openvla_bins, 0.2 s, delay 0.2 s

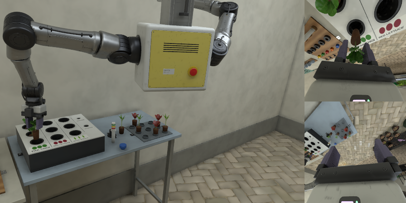R 178 -490 1603, -7 94 33, 96 -3 29, 94. L -556 114 1131, -8 97 22, 99 11 -11, 38. Base. Camera 706, 7 -94 -33

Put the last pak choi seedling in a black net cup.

128 128 128 128 128 128 255 128 133 130 128 128 128 101 128 128 128
